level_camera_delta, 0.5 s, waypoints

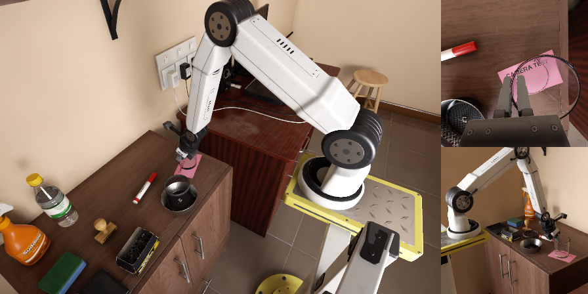R -150 625 603, -40 87 28, 49 -5 87, 7. Camera 701, 0 69 72, 100 0 0

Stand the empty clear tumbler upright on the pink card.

R500504500500499500493
